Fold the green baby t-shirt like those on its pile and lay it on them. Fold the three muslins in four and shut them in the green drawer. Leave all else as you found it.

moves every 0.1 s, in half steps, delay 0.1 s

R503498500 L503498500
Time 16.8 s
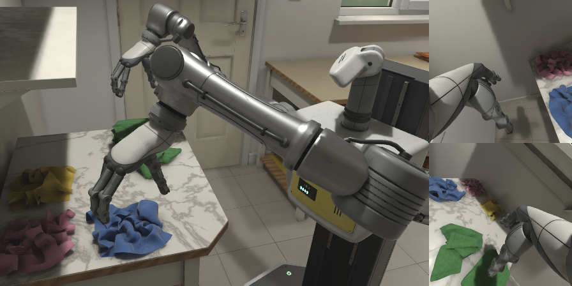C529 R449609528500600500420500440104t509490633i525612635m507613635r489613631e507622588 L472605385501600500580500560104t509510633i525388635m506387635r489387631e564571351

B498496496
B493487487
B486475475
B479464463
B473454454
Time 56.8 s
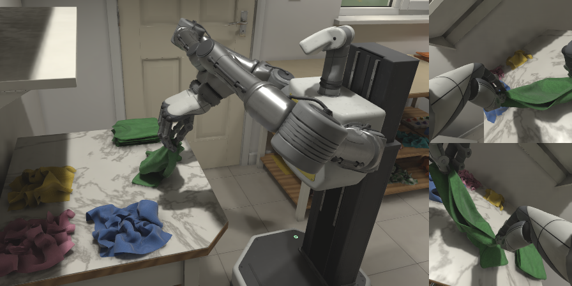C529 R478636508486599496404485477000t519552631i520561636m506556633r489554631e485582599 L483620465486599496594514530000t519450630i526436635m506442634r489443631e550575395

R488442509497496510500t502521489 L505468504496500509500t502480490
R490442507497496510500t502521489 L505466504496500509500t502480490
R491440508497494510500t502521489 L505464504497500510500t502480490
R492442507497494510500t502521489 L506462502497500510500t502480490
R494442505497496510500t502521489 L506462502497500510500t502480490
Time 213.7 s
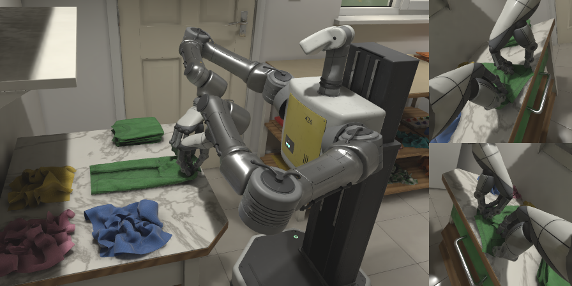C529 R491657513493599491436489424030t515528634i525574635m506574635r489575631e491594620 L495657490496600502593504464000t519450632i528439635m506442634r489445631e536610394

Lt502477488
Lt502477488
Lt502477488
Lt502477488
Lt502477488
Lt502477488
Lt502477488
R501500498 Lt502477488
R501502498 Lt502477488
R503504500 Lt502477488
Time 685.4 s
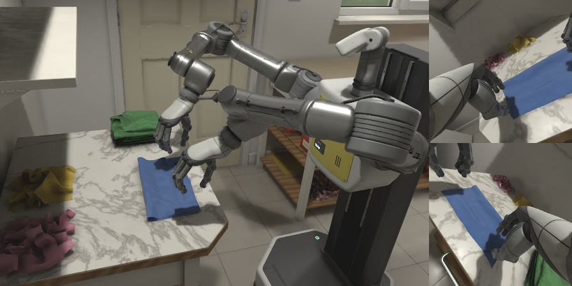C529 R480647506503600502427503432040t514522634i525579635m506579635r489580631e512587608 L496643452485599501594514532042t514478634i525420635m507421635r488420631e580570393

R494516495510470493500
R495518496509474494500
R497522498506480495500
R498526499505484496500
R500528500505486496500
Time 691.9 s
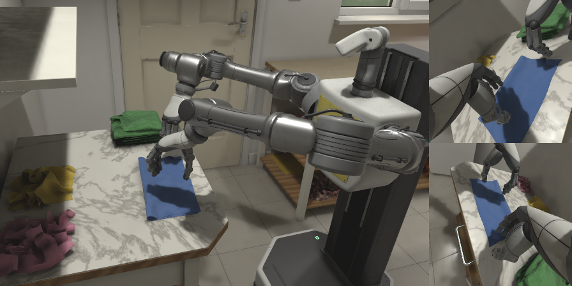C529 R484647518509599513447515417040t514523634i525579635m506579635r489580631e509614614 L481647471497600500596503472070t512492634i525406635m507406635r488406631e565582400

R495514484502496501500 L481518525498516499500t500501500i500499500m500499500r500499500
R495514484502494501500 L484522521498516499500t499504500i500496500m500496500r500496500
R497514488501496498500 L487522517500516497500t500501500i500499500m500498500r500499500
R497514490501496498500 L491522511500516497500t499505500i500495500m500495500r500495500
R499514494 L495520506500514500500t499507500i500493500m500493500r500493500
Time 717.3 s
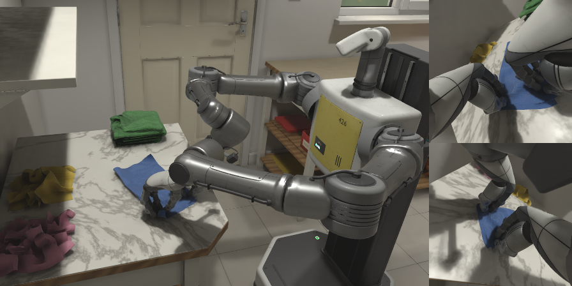C529 R493661465496600500400496493004t518544632i524562634m506566634r489563631e500610552 L477661446496600501593504464006t518457632i524437634m506434634r489437632e572603386

Rt499504499i500497499m500497500r500499500 Lt499495499
Rt499504499i500497499r500498500 Lt499496499i500503499m500502500r500502500
Rt499503499i500497499m500498500 Lt499496499
Rt499503499m500498500 Lt499496499m500502500
Rt499503499r500499500 Lt499496499
Rt499503499 Lt499496499i499503500m500502500r500501500
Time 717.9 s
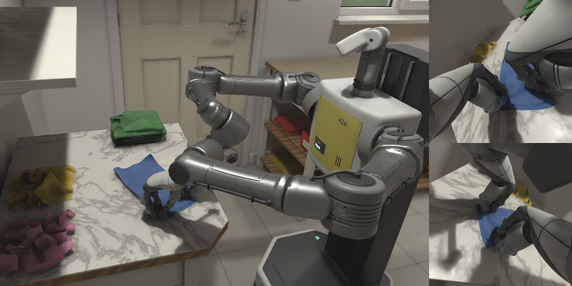C529 R493661465496600500400496493000t518548631i524558633m506561633r489559631e500610552 L477661446496600501593504464000t518454631i524439633m506437634r489440632e572603386

Rt499503499i499497499m500499500 Lt499496499
Rt499503499r500499500 Lt500495498i499504499r500501500
Rt499502499 Lt500494498i500505499m500502500r500501500
R502504501t499503499m500499500 Lt500494498r500501500
Rt499503499 Lt500494498
Rt499503499 Lt500493498m500502499r500502500
Rt499503499 Lt500493498i499505498
Rt499503499 Lt500493497
Rt499503499 Lt500493498m500502500
Rt499503499 Lt500493498
R503502502t499503499 L504504501t500493498
R504498501499500502500t499503499 L504500501500500500500t500493497i499506498
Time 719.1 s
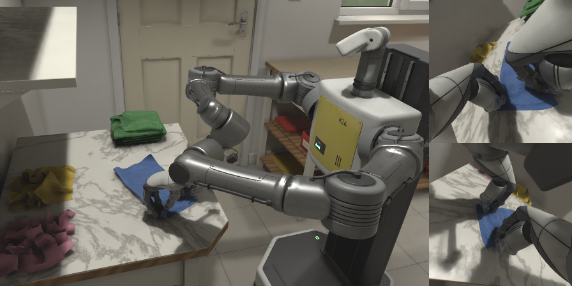C529 R493661465496600500400496493000t518548631i524558633m506560633r489558631e500610552 L477661446496600501593504464000t518454632i524440634m506440634r489443632e572603386

R506492502499500504500t499503499m500499500 L504494501500498503500t500493497
R508484503500498507500t499503499r500499500 L507488500502498507500t500493497i499507498r500501500
R508478503498498509500t499504499i500496499 L509480502504498508500t500493497
R509476502498498509500t499504499 L507476500502498507500t500493497
R509480502498500509500t499493503i501503502m500501502r500498500 L506478502502498507500t500493498
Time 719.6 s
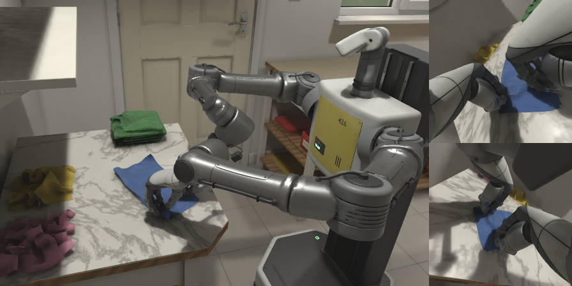C529 R494658465491600499401491492000t518548631i524559634m506559633r489558631e500608552 L478659446492600503594509466000t518454632i525440635m506441634r489444632e574602384

R506486502500500507500t499496503i500499501m500499502r500495500 L506484502502500507500t500492498
R503492502i500498501m500498501 Lt500492498
Rt500502501i500496500m500496500r499500500 L502496501t500492497i499507498m500502500
Rt500502500i500497500m500498500 Lt500492497r500501500
Rt500506498i499497499m500499499r500502500 Lt500492496i499508497m500502499
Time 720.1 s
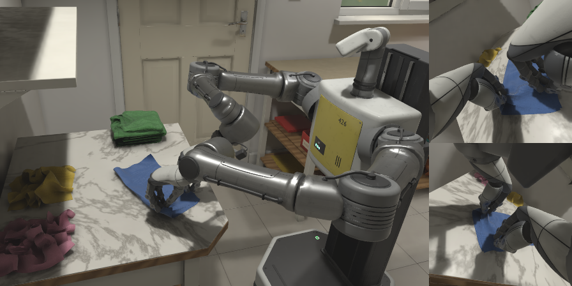C529 R494656466487599499401487492000t517544635i525558635m506557635r489554631e501605552 L479656446488599504593512466000t518453633i525440635m506442634r489444632e576601383

R502498501t501511496i499494498m500497499 Lt500491497i499508497m500502499
Rt501511496m500497499 Lt500491497r500501500
R503496500500502500500t500503499i500498499m500499500e501492498 Lt500491497
R504496498500504500500t500501500m500501500r500501500e504482491 L500498503498500499500t500491496
R508492496501506498500t499498500i499501499m500503500r500503500e507478485 L500498503498500496500t500491496
R509492494500508497500t499495500i500502500m500504500r500505500e507480485 L500498503498498496500t500491496
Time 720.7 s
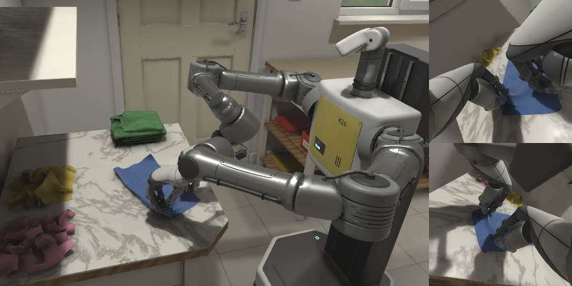C529 R495655465487599499401487493000t518546634i525557635m506556635r489555631e501603551 L479656446489599504593512466000t518454633i525440635m506442634r489445632e576601383

R509492492500508497500t499491500i500506500m500507500r500508500e507482480 L502498501498498496500t500491497
R506494492500510497500t499495501i500503501m500503501r500504500e509482479 L502496501498498493500t500491497
R506494492500510497500t499495500i500505500m500505500r500505500e509484479 L500498503498498493500t500491497
R505494494500510497500m500503500e508486483 L500498503498498493500t500491496
R505496496500510497500t499494500i500506500m500506500r500506500e508486483 L500500503t500491496
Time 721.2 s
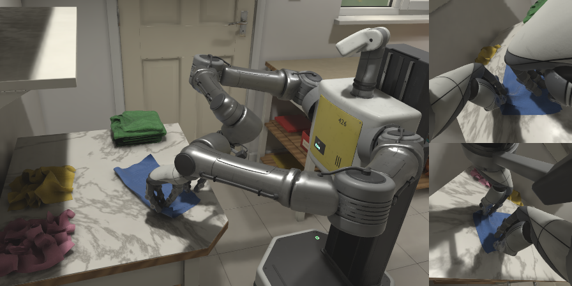C529 R496654463490599500401490501007t517539634i525562636m506562635r489563631e504598546 L479656446494600502594507467000t518454633i525440635m506442634r489446632e574600384

R502498497500510497500t500498500i500502500m500502500r500502500 L500500503496500495500t500491496
R502498497500510497500t499496500i500504500m500504500r500504500e508486483 L500500503498498493500t500491497
R501502498500512497500 L499500502496498492500t500491497
R501504498500512497500t499494500i500506500m500506500r500506500e509488482 L500500500496498492500t500491497
R498506499500512497500t500497500i500502500m500502500r500502500 L499502502498498493500t500491496
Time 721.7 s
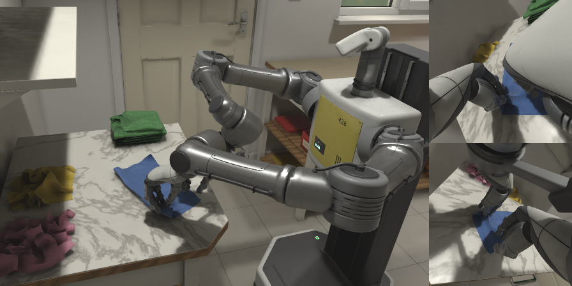C529 R497654461493600501401493512020t516533634i525569635m506569635r489569631e506593541 L479657446500600500595500469000t518454633i525441635m506442634r489446632e571599387

R498504499500510497500t499495500i500505500m500504500r500504500 L499502502498498493500t500491496
R499508502500508497500t499493500i500506500m500506500r500506500 L499502502t500491497
R500512503t499492500i500509500m500509500r500509500 L500502500498500496500t500491497
R503514502500502500500t499494500i500506500 L500504500t500491497
R503512502r500503500 L500502500t500491496
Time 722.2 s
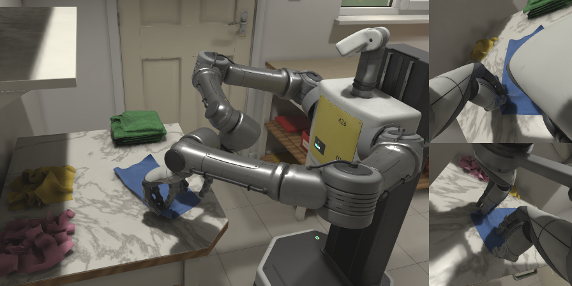C529 R496657461495600501402495518038t514524634i525578635m506578635r489579631e506594539 L478658445505600498595494470000t518454633i525440635m506442634r489446632e570599388

R502510501 L502502501t500491496
R502506501 L502500501t500491497
R502504501 Lt500491497
Lt500491497
Lt500491496
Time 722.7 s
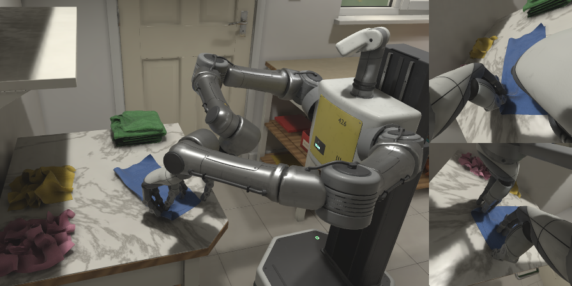C529 R497659461495600501402495519042t514522634i525580635m506580635r489581631e506595539 L478658445505600498595494469000t518454633i525440635m506442634r489446632e570599388

Lt500491496
Lt500491496
Lt500491497
Lt500491497
Lt500491497
L502498504t500491497
Lt500491496
Lt500491496
Lt500491496
Lt500491497
R500500503 Lt500491497
Lt500491497
R500502503 Lt500491497
Lt500491496
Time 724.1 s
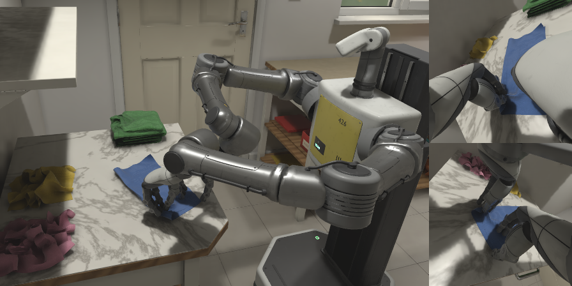C529 R497660461495600501402495519042t514522634i525580635m506580635r489581631e506596539 L478658445505600498595494469000t518454633i525440635m506442634r489446632e570599388

Lt500491496
R503500502 Lt500491496
R503502502 Lt500491497
R500504503 Lt500491497
R500504503 Lt500491497
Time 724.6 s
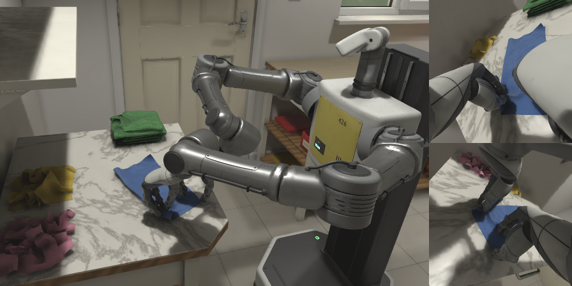C529 R497660461495600501402495519042t514522634i525580635m506580635r489581631e506596539 L478658445505600498595494469000t518454633i525441635m506442634r489446632e570599388

Rt500502500i500499500m500499500r500498500 Lt500491497
R498502503m500501500r500496500 Lt500491496
R495502504t500506499i500497500m500499500r500495500 Lt500491496
R494502505t501513498i499494499m500498500 Lt500491496
R494502505t501513498m500497500 Lt500491497
R495500504t501516496i499492498m500495499r500498500 Lt500491497
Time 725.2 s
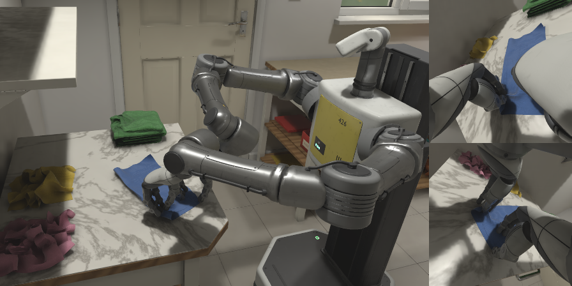C529 R496661461495600501402495519032t515529633i524575635m506579635r489575631e506596539 L478659445505600498595494469000t518454632i525441635m506442634r489446632e570599388

R495500504t501514496i500492498m500494499r500497500 Lt500491497
R495500504t500511497i500493499m500494499r500497500 Lt500491497
R495502504t499507499i500495500r500497500 Lt500491496
R495502504t499504500i500496500m500496500r500497500 Lt500491496
R495502504t499504499i500496499m500496499r500496500 Lt500491496
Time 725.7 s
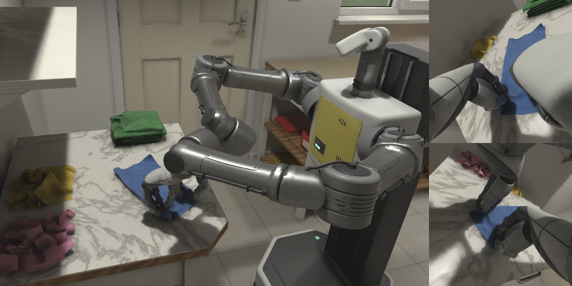C529 R494661461495600501402495519007t518545630i524565633m506571634r489572631e506597540 L478658445505600498595494469000t518454633i525440635m506442634r489446632e570599388

R495504504t499504499i500496499m500496500r500496500 Lt500491497
R495504504t499505499i500496499m500496500r500496500 Lt500491497
R495502504t499504499 L500498503t500491497
R496502502t499505499i499497500r500497500 Lt500491496
Rt499505498i499496499m500498500 Lt500491496
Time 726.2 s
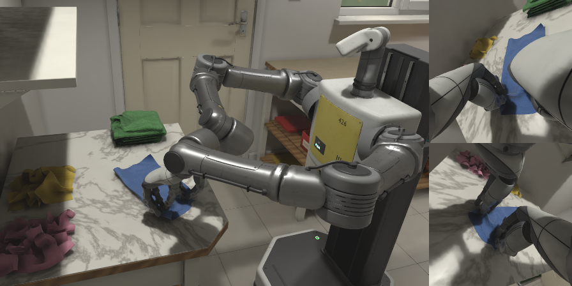C529 R492661462494600501402494519000t519548630i524562633m506565633r489566631e505597540 L478658445505600498595494469000t518454633i525440635m506442634r489446632e570599388

R500504503t499506498r500498500 Lt500491497
R500504503t499506498i500495499m500498500r500498500 Lt500491497
Rt499506498 Lt500491497
Rt499507498m500498500 Lt500491496
Rt500508498i499495499m500498500r500498500 Lt500491496
Rt500508497i499494498m500498500 Lt500491496
Rt500508497m500498500r500498500 Lt500491497
Rt500509497i499493498m500498500r500498500 Lt500491497
Rt500509497 Lt500491497
Rt500509497 Lt500491497
R502504504500498500500t500510496i499492498m500498500r500499500 Lt500491496
R502502504t500510496 L502496501500498503500t500491496
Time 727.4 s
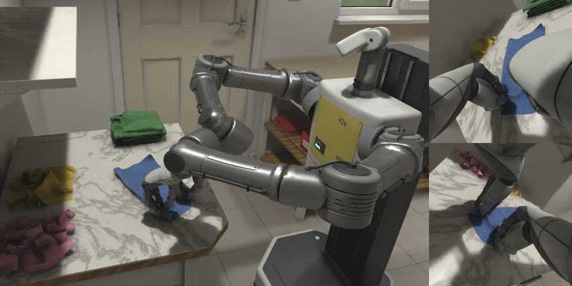C529 R492661462494600501402494519000t518549631i524561634m506561634r489560631e505597541 L478658445505600498595495469000t518454633i525440635m506442634r489446632e569599388

R504496505502494501500t500510496r500499500 L503492502501498506500t500491496
R508490506500490503500t500509496i499492497m500498499r500498500 L506488502502498507500t500491497
R510484507501488506500t500509496 L506488502502498507500t500491497
R510480507501488506500t500509497 L506486502502496507500t500491497
R508480506501488506500t500509497 L508486503502496507500t500491497
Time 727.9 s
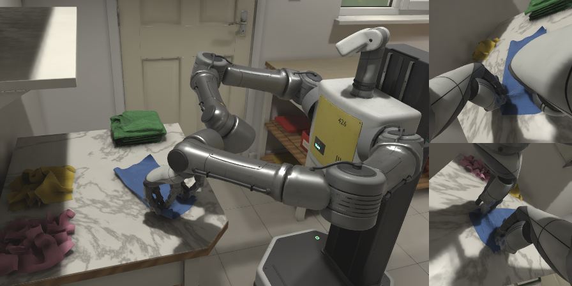C529 R493660462492600501401492512000t519551631i524560635m506559633r489558631e505595542 L479657445501600500596499471000t518454633i525441635m506442634r489446632e572599387

R508480506501486506500t500509497m500498500 L508486503501496508500t500491496
R508482506499488504500t500509496i499490497r500499500 L506488502501496508500t500491496
R508484506499490504500t500509496 L506490502502498507500t500491496
R506488505500492503500t500510496m500498499 L504492501502498504500t500491497
R503492502t500510496i498489496m500498499r500499500 Lt500491497
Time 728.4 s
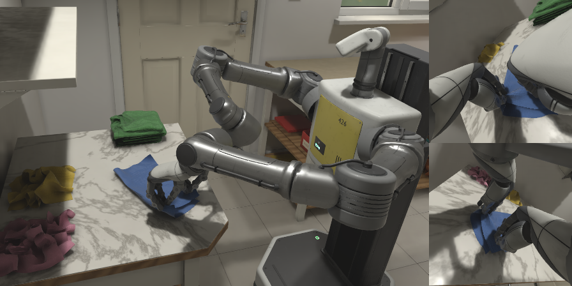C529 R495655463487599500401487502000t519551631i525560635m506558634r489557631e505591546 L480654446494600501596506474000t518454632i525441635m506442634r489446632e575597385

R503496502500498500500t500510496 Lt500491497
Rt499493503i500497500m500501502r500497500 Lt500491497
Rt499495503i500495500m500499502r500499500 Lt500491496
Rm500498502 Lt500491496
Rt500499500i499497499m501500500 Lt500491496
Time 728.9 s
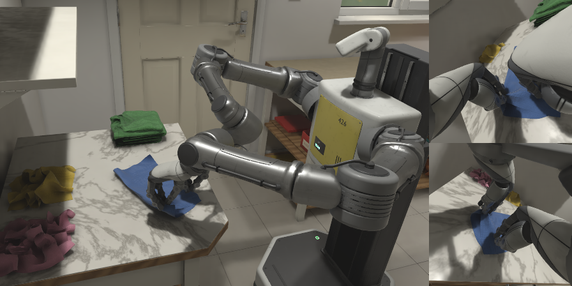C529 R495654463487599500401487499000t518547633i525559636m506558635r489554631e505590546 L480654446494600502596507475000t518454633i525440635m506442634r489446632e575597384

R501496506t501508498i498494498m500498499 Lt500491497
R498492509t501510497i498493498 Lt500491497
R495484514500500497500t500504498i499497498m500500499r500503500 Lt500491497
R494480518t499498500i500499499m500501500 L500500503t500491497
R490478523500500497500t499492500i501507500m500506500r500507500 Lt500491496
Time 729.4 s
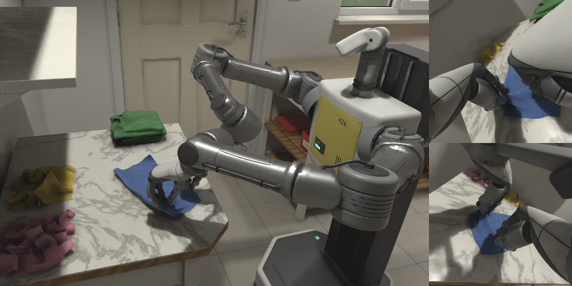C529 R494653465487599500401487499000t518547634i525557636m506556635r489555631e505590548 L480654445494600502596507475000t518454633i525440635m506442634r489446632e575597384

R486478525500500497500t499495501i500502500m500502501r500503500 Lt500491496
R483478525500500497500t499494501i500504500m500505501r500505500 L503500502t500491496
R483484525500502497500m500502500r500502500 L503502502t500491497
R482490527500504497500t499495500i500505500m500505500r500505500 L500502503t500491497
R478494529500506497500t500499500i500501500m500501500r500501500 Lt500491497
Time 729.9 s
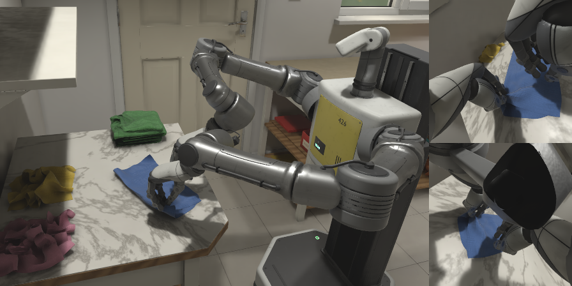C529 R491648470490600500400490500006t517540635i525562635m506562635r489562631e504587555 L480654446494600502596507475000t518454632i525441635m506442634r489446632e575597384

R474498531500508497500t499497499i500503500m500503500r500503500 L500500503t500491497
R470498533500510497500t500499500i500501500m500501500r500501500 L503500502t500491496
R466500532500512497500t499495500i500504500m500505500r500505500 L503502502t500491496
R461500531500512497500t500498500i500501500m500501500r500502500 Lt500491496
R458500531500512497500t499496500i500504500m500504500r500504500 L502500501t500491497
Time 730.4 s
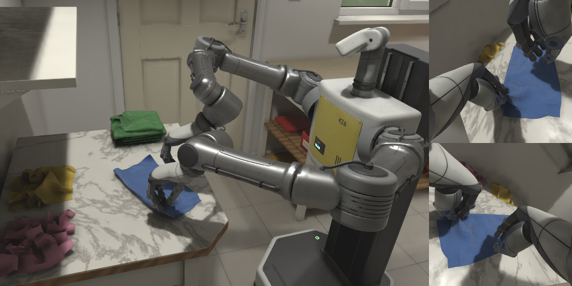C529 R484648478493600500401493507014t516536635i525566635m506566635r489566631e503588562 L480655446494600502596507475000t518454632i525441635m506442634r489446632e575597384

R457500533500512497500t500499500i500501500m500501500r500501500 L502500501t500491497
R456500532500510497500t499496500i500504500m500504500r500504500 L502500501t500491497
R455500529500510497500t500499500i500501500m500501500r500501500 L502500501t500491497
R455500529498512499500t499496500i500504500m500504500r500504500 L502500501t500491496
R458500528500512500500t500499500i500501500m500501500r500501500 L502502501t500491496
